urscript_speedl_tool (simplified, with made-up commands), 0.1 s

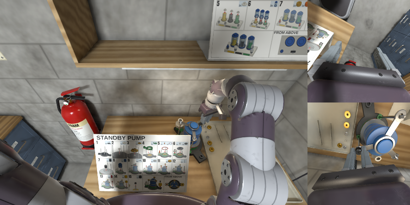R 277 578 463, -1 100 1, -92 0 -38, 18. L -383 591 118, 1 100 0, -96 1 -28, 94. Base. Camera 769, 0 69 72, 100 0 0

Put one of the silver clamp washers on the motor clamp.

right: speedl(in_tool([0.006, -0.001, 0.009, 0.00, 0.00, 0.00]), a=5)
right: rq_move(254)
left: speedl(in_tool([0.000, 0.000, 0.000, 0.00, 0.00, 0.00]), a=5)
left: rq_move(0)
set_base([0.000, 0.000, 0.00])
